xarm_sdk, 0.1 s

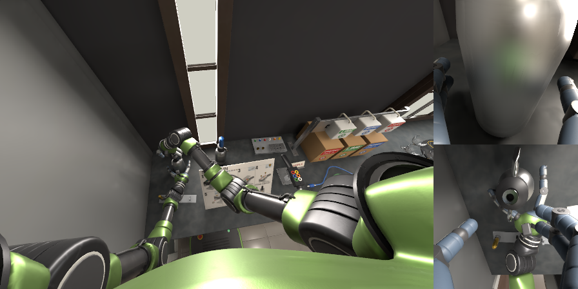R 543 181 242, 10 14 -99, -14 -98 -15, 72, tips 0 -44 146, 12 44 146, -12 44 147. L 573 174 54, 96 18 -23, 18 -98 0, 126, tips 0 75 145, 12 -74 147, -12 -74 146. Base. Camera 106 -10 974, 54 -10 -84, -17 -99 0
right.set_servo_cartesian([543.3, 181.4, 241.9, -171.4, -4.4, -8.9])
right.set_gripper_position(482)
right.move_thumb(0.0, -44.5, 145.6)
right.move_index(11.5, 43.9, 146.3)
right.move_middle(-11.5, 44.4, 146.8)
left.set_servo_cartesian([573.1, 174.1, 53.8, -179.9, -76.5, 10.5])
left.set_gripper_position(850)
left.move_thumb(0.0, 75.1, 145.1)
left.move_index(11.5, -74.4, 146.6)
left.move_middle(-11.5, -73.7, 146.3)
base.move(0.0, 0.0, 0.0)

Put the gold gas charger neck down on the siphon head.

right.set_servo_cartesian([481.5, 200.1, 242.2, -162.3, -9.9, -7.0])
right.set_gripper_position(332)
right.move_thumb(0.0, -32.5, 145.6)
right.move_index(11.5, 31.7, 146.3)
right.move_middle(-11.5, 32.5, 146.8)
left.set_servo_cartesian([529.6, 166.0, 60.9, -179.7, -76.7, 10.2])
left.move_thumb(0.0, 74.4, 145.4)
left.move_index(11.5, -74.3, 146.6)
left.move_middle(-11.5, -73.7, 146.4)
